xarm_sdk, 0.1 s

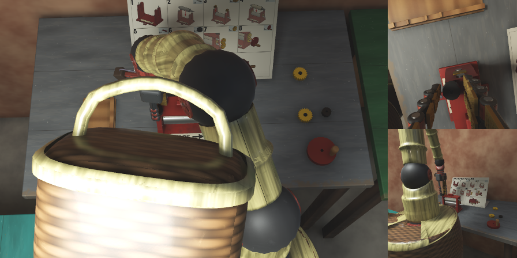R 490 109 170, 0 0 -100, 93 -37 0, 36. Base. Camera -96 162 1414, 37 -10 -92, -25 -97 0
arm.set_servo_cartesian([490.2, 109.2, 170.1, 179.8, -0.3, 68.4])
arm.set_gripper_position(232)
base.move(0.0, 0.0, 0.0)

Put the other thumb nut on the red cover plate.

arm.set_servo_cartesian([490.2, 109.4, 179.2, 179.9, -0.3, 68.4])
